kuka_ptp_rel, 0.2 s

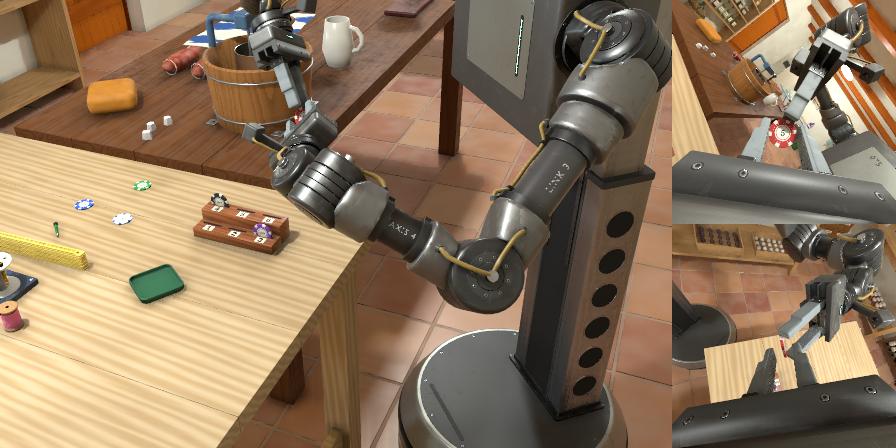R joints 92 28 -71 105 -67 20 -146, 488 -15 291, -11 66 -74, 64 62 46, 24. L joints 47 23 -29 96 -68 31 -86, 491 16 275, -23 -97 1, -68 17 71, 38. Torso joints 738. Camera 732 1064 776, -22 -80 -55, -96 29 -4

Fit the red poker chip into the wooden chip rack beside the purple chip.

L: GRIP(0.0)
